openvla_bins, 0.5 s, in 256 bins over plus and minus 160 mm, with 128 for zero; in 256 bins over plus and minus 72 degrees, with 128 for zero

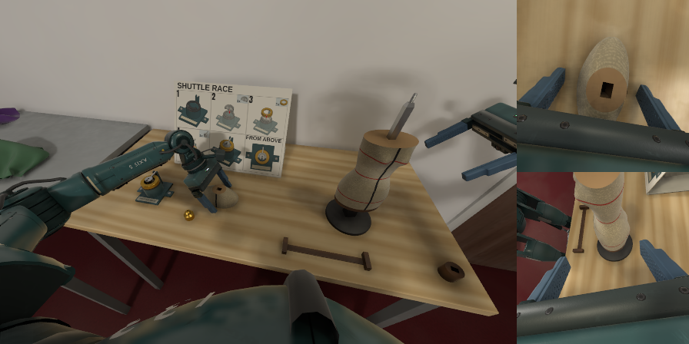R 398 -32 393, -77 48 43, -1 -67 74, 97. L -121 77 605, 43 75 50, -30 64 -70, 99. Base. Head 11 43. Camera 485, 0 -73 -68

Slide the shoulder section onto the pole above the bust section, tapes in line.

128 128 128 128 128 128 225 128 128 128 128 128 128 129 128 128 128 128 128
